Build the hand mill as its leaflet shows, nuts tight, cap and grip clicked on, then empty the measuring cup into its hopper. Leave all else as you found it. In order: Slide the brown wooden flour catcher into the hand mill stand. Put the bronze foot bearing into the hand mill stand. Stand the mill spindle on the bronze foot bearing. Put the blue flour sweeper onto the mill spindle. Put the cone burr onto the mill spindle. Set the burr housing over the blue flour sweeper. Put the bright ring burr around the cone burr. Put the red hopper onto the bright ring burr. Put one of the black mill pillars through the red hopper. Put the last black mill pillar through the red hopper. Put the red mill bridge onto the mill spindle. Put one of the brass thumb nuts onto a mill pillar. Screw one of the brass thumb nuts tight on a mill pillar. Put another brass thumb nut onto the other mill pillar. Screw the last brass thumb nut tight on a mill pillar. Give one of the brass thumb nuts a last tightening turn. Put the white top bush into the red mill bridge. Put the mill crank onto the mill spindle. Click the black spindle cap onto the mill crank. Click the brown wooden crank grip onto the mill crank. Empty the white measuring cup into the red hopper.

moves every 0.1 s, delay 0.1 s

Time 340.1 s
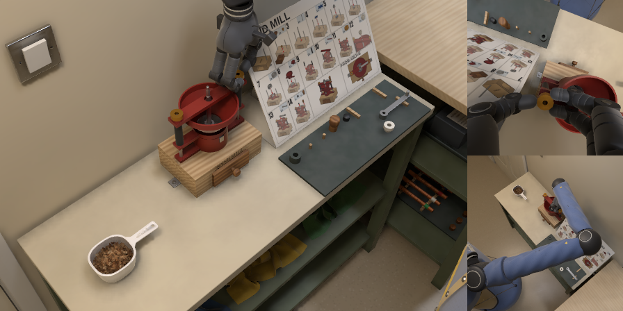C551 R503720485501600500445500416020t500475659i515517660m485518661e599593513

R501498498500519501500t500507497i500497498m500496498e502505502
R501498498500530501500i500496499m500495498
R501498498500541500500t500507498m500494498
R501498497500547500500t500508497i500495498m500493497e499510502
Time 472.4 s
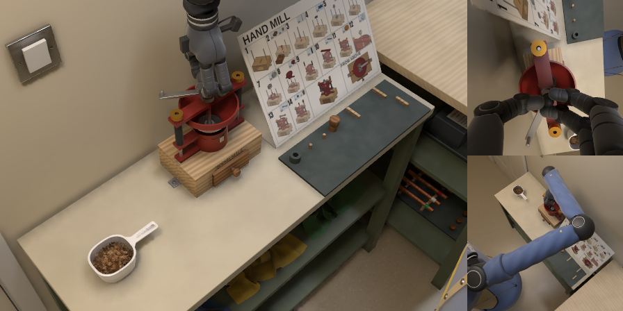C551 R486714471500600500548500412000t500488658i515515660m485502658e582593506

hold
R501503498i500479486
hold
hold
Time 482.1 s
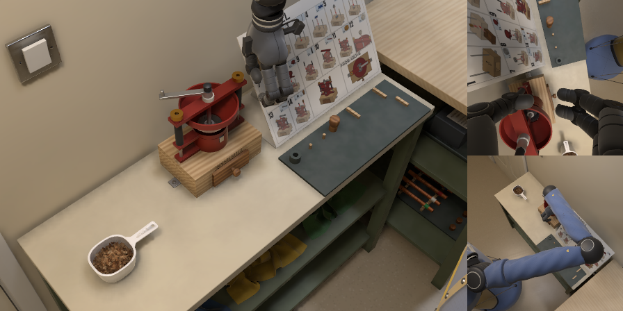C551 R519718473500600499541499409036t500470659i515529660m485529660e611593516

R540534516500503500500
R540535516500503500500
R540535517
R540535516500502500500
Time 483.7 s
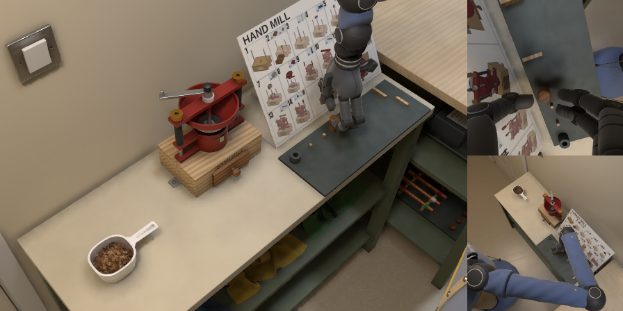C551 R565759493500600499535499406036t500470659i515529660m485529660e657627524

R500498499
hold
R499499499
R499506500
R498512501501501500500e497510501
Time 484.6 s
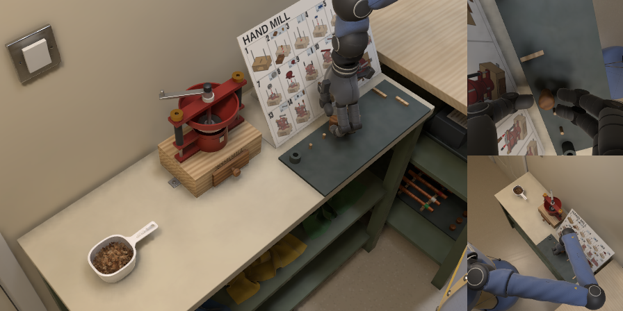C551 R564766494501600500534499406036t500470659i515529660m485529660e655630524

R501499498
hold
Rt500504500i500495500m500495500
Rt500505500
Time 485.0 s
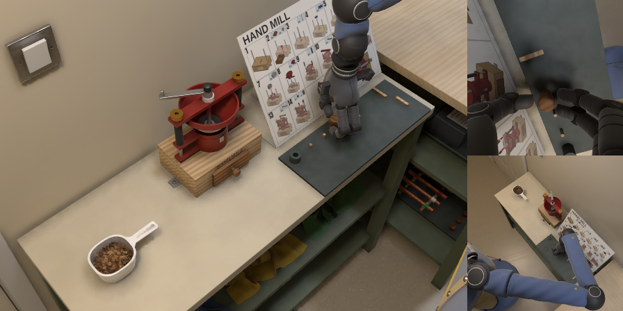C551 R564766494500600500534500406036t500470659i515529660m485529660e655632524

Ri500495500m500495500
Rt500503500i500495500m500495500
Rt500502500i500495500m500495500
Rt500503500i500495500m500495500
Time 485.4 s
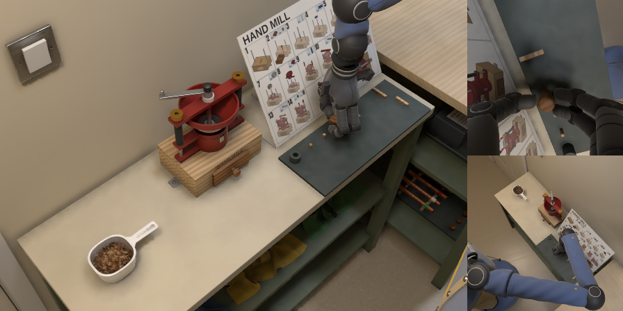C551 R564766494500600500534500406026t500475659i515523660m485523660e655632524

Rt500503500i500495500m500495500
Rt500504500i500495500m500495500
Rt500499500i500500499m500495500
Rt500503498i500497498m500498498
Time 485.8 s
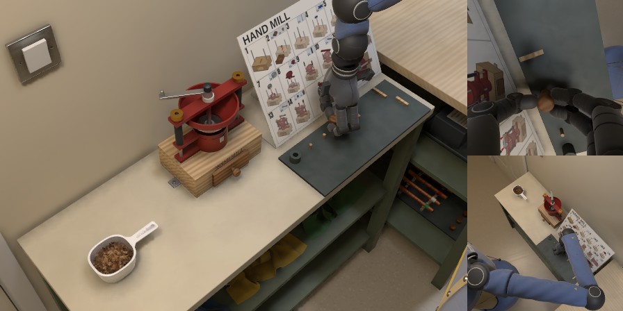C551 R564766494500600500534500406018t500478659i515518661m485517661e655632524

Rt500509495i500492496m500494496
Rt500513493i500490495m500492495
Rt500511494i500491496
Rt500511494i500490495m500491496
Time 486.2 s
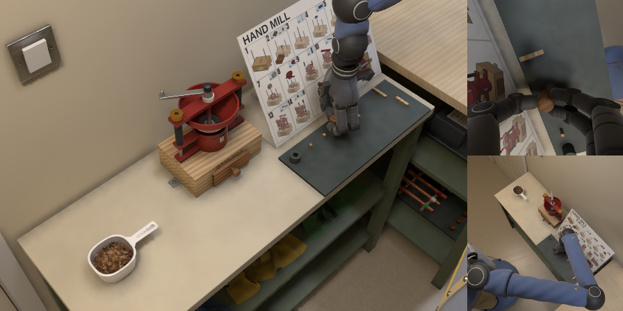C551 R564766494500600500534500406015t500479658i515517660m485516659e655632524

Rt500511495
hold
hold
hold
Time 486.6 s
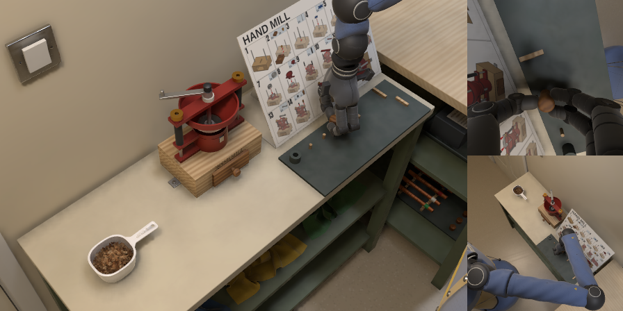C551 R564766494500600500534500406014t500480658i515517660m485515659e655632524

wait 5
R498487498
R493476497500501500500
R478471494500503500500i500488495m500491496
R463471490500505499500t500513493i500487494m500489495
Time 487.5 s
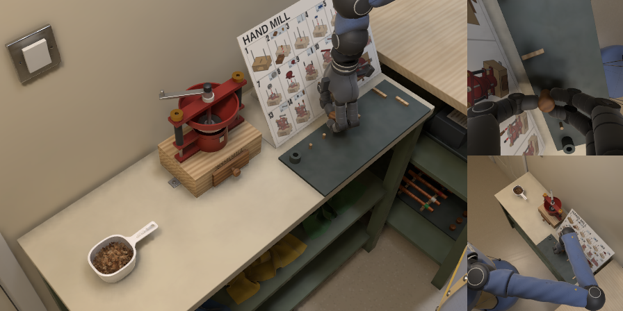C551 R563761493500600500534500406014t500480658i515517660m485515659e656630524

R455468485500507499500t500514492i500486493m500488494e452483501
R455467480500509499500t500513493i500488494m500490495
R458464475501510500500t500514492i500486493m500489494
R462463471500510500500t500515492m500488494
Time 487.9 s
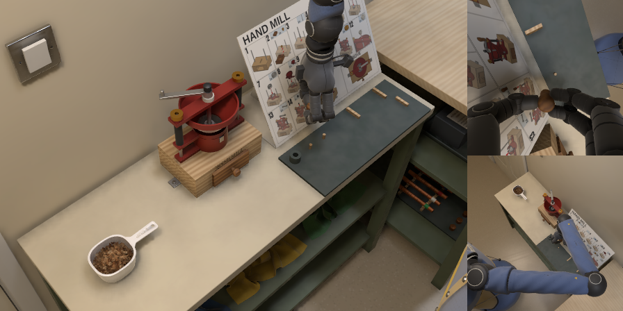C551 R545749488501600500524499403014t500480658i515517660m485515659e638624525

R464463469500511500500e460480495
R464464469500511500500
R463464470500511500500
R462464471500510500500
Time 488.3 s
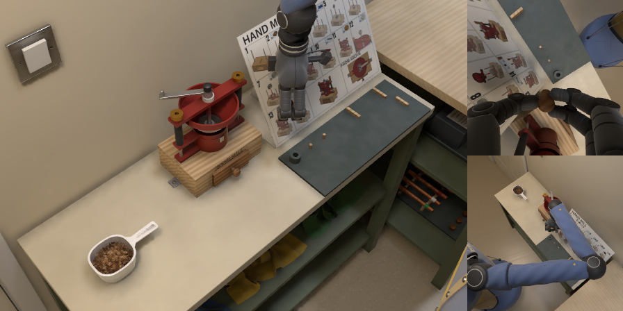C551 R529733476500600500508500400014t500480658i515517660m485515659e619615523

R459464474500510500500e459481488
R457465478500510500500e459481486
R455468483500509500500e460476483
R454470487500509500500e461459476
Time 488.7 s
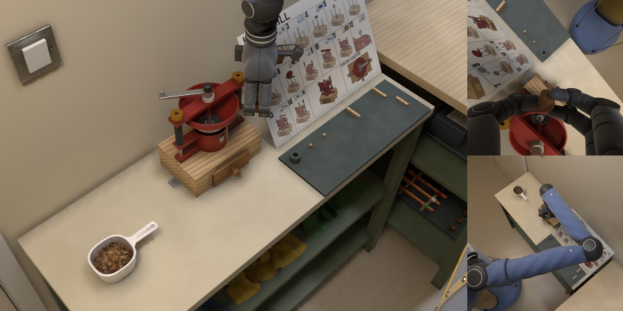C551 R511718465500600500492500400014t500480658i515517660m485515659e601606517

R450470493500509500500t500514493m500489494e461443468
R448471497500508501500t500511495i500489495m500491496e463453468
R447474502500506501500t500512494i500487494m500490495e466474474
R448477506500505501500t500514493i500486493m500489494e466490478
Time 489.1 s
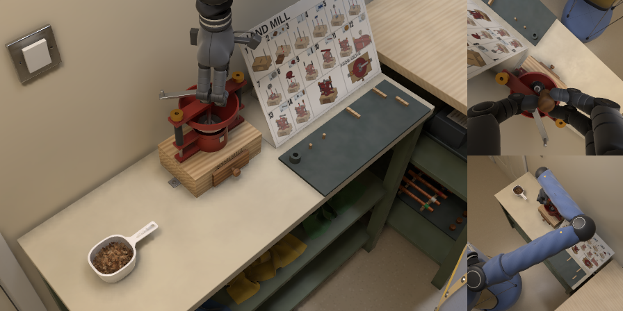C551 R490706462501600500479500402014t500480658i515517660m485515659e583586505

R450479509500504501500t500515492i500485492m500488494e467496479
R455482509500503501500e469498480
R467491506
R481498502
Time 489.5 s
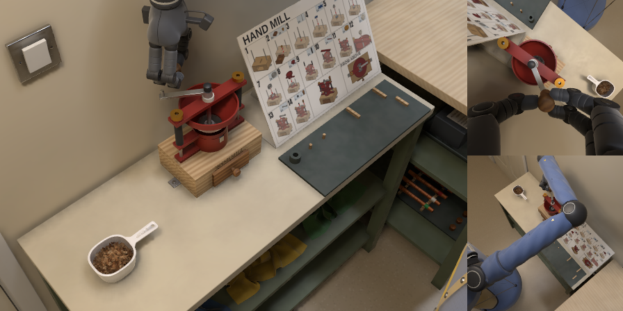C551 R468698466501600499473499404014t500480658i515517660m485515659e569582495

R493502501
Rt500514493i500486493m500489494
R501499499t500510495i500489494m500492496
hold
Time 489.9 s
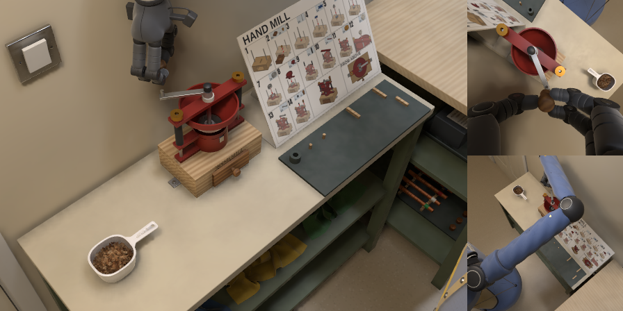C551 R463698468501600499473499404014t500480658i515517660m485515659e565583493

R500498498501500500500
hold
hold
hold
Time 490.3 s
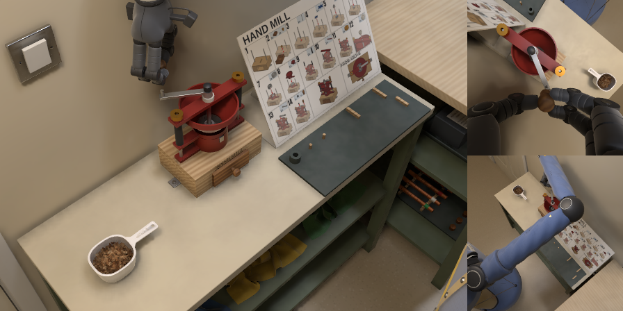C551 R462698467501600500473500404014t500480658i515517660m485515659e565583493

hold
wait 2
R501499498
hold
hold
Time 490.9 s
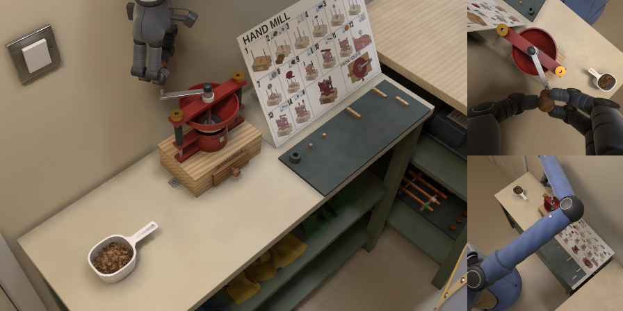C551 R463698467501600500473500404014t500480658i515517660m485515659e565583493

hold
R501504498500500501500
R501509497499500501500
R501511497499500502500
R500510497
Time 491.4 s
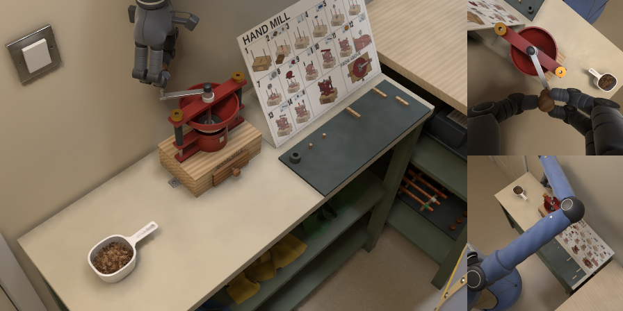C551 R463701467500600499473499404014t500480658i515517660m485515659e565584494

R501509497
R501508497
R500504498
R500500499
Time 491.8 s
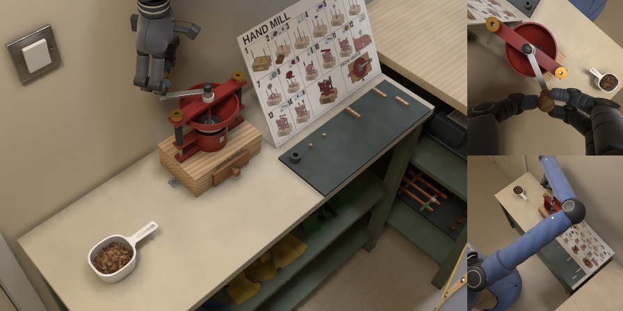C551 R463705467498600499473499404014t500480658i515517660m485515659e566587495

hold
hold
hold
R500499498
R500500498
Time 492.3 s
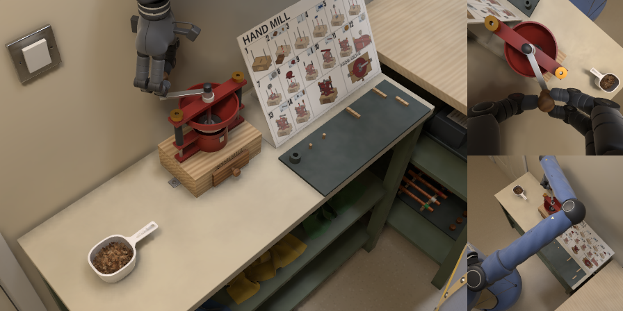C551 R463705467498600499473499404014t500480658i515517660m485515659e566588496

hold
R501500499
R501501499
hold
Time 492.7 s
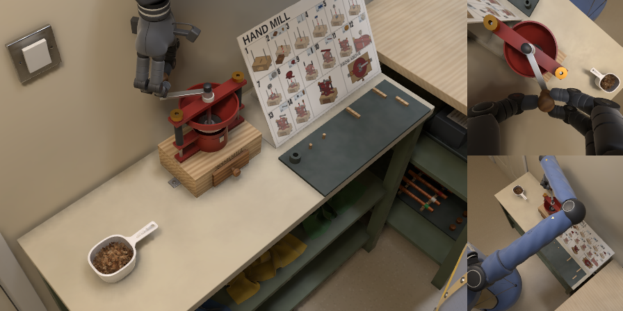C551 R463706467498600499473499404014t500480658i515517660m485515659e565588496

R500500498
R500500498
hold
R501501499
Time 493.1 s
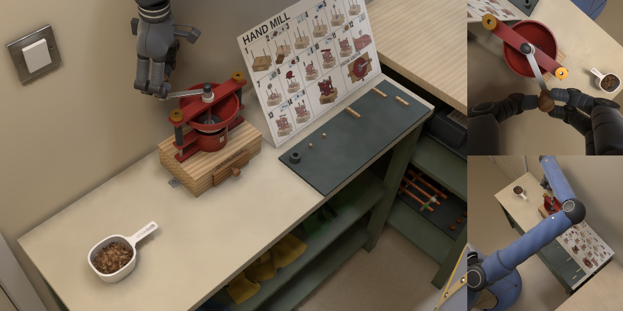C551 R463707466498600499473499404014t500480658i515517660m485515659e565588496

R501503499
R500505499i500488494
R500498499t500512494i500487493m500490495
Rt500512495
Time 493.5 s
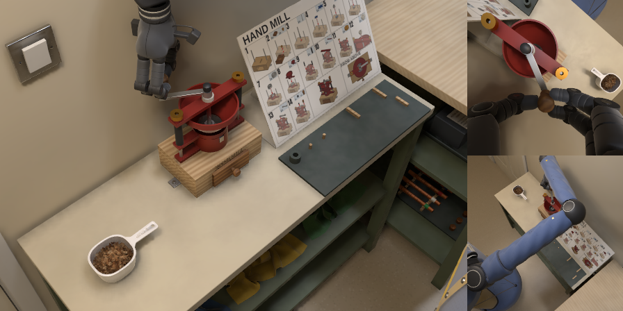C551 R463707467498600499473499404014t500479657i515516659m485515659e565589496

hold
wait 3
Rt500510496i500489495m500493497
R500499499
R499500499i500489494
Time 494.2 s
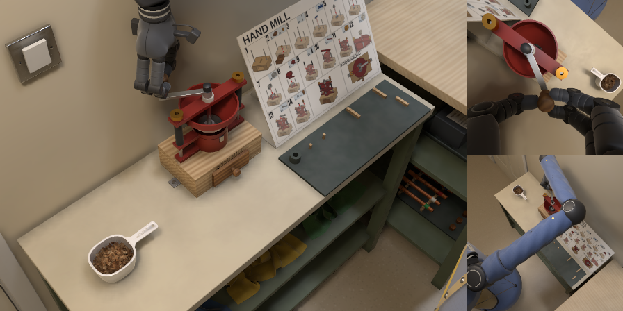C551 R463707467498600499473499404014t500479658i515516660m485515659e565589496

R499500498
R499499497t500511495i500488494m500492496
R500500496t500513494i500487493m500490495
R501500496t500514493i500486492m500489494
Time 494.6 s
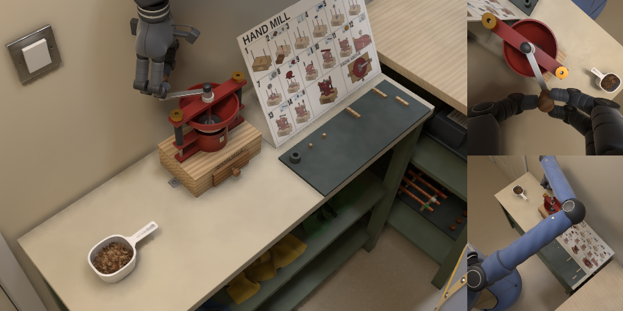C551 R462707467498600499473499404014t500479658i515516660m485515659e565589496

R502499497
R503498498t500512494i500487493m500490495
R503499498t500510496i500489494m500492497
Rt500512495i500488493m500491496
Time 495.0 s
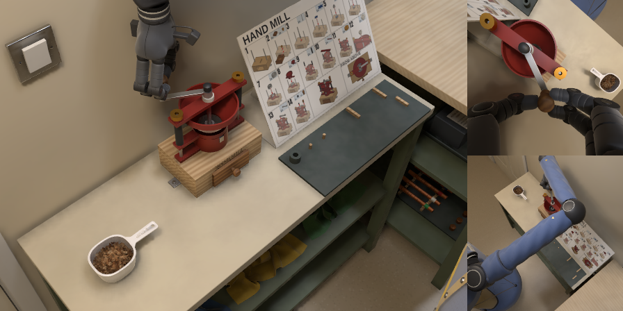C551 R463707466498600499473499404014t500479658i515516660m485515659e565589496

R502500500t500511495m500492496
Rt500513494i500487493m500490495
R502500501t500514493i500486492m500489495
R502500501500500500500t500515493i500485492
